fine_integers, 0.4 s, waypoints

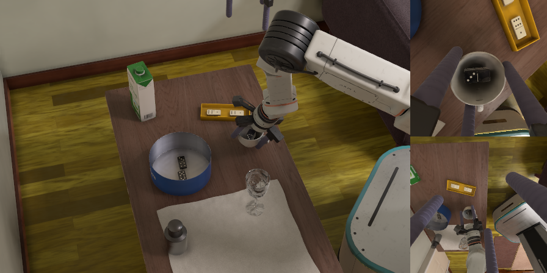R 701 -73 320, 0 0 -100, 0 -100 0, 116. L 598 123 48, 40 -11 -91, 20 -96 20, 75. Camera 63 1323 1581, 32 -56 -76, -87 -49 0
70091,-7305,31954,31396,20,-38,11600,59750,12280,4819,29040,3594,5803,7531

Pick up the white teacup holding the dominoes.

70058,-7328,31987,31410,15,-9,11600,60590,14178,10653,29124,3587,5818,6219
